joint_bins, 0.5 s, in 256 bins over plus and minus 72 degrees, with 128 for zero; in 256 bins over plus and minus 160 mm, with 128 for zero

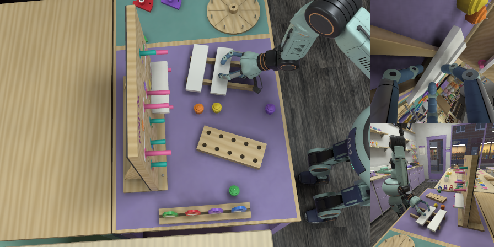R joints 45 54 115 -36 -50 8, 463 -347 41, 77 -19 -61, 59 -13 80, 43, tips 0 -29 146, 25 15 146, -25 15 146. Torso joints 302. Base. Camera 573 342 1368, 3 -35 -94, -100 6 -6

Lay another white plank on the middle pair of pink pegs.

127 128 126 128 129 129 46 128 137 128 120 123 128 135 123 128 128 128 128 128
